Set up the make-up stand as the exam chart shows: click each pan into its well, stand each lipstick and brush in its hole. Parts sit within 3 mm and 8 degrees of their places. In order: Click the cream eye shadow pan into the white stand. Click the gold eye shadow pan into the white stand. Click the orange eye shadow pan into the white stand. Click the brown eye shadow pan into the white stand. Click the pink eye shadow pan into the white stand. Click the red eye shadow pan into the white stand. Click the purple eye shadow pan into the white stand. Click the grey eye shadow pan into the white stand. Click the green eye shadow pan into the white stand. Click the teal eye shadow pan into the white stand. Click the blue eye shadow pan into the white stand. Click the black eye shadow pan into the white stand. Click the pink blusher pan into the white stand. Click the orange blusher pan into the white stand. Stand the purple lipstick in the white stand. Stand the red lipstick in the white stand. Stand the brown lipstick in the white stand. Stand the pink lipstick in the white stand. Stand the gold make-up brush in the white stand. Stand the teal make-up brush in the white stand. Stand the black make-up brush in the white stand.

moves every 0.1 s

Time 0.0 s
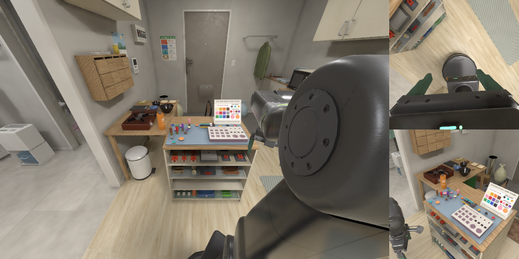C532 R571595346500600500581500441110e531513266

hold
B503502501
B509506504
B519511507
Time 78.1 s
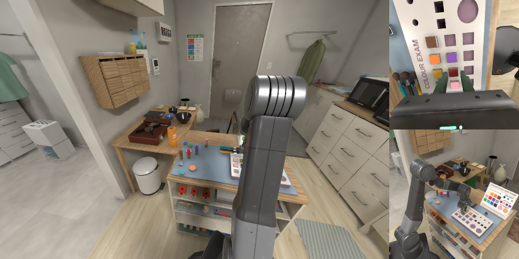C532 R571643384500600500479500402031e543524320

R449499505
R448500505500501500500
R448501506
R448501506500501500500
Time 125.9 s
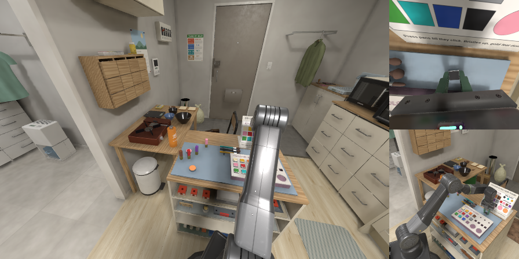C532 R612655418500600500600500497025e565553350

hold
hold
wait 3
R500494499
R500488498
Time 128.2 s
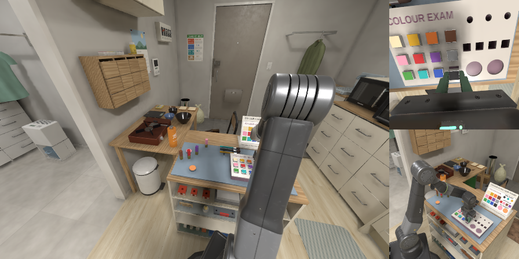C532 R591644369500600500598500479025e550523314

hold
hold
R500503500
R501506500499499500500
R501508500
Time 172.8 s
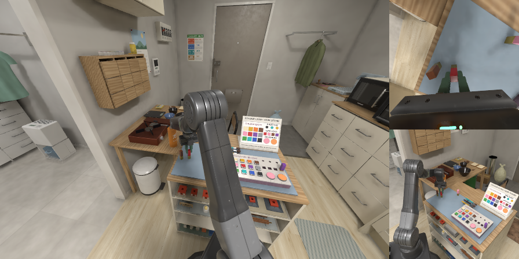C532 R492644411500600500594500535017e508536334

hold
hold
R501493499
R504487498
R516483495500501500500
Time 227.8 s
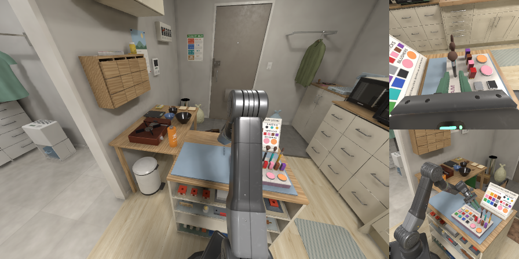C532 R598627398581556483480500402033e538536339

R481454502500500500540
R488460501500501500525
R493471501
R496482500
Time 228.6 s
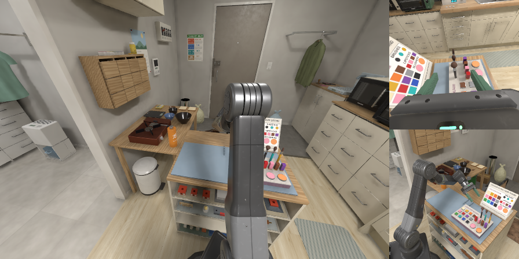C532 R591608400581556483479500402080e534530331

hold
hold
hold
hold
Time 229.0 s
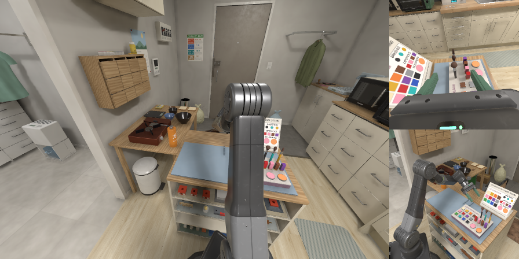C532 R591608400581556483479500402080e534531331

hold
hold
hold
hold
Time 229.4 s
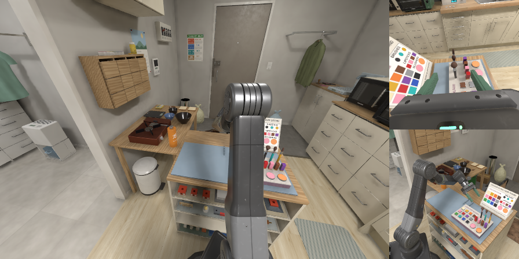C532 R591608400581556483479500402080e534531331

done
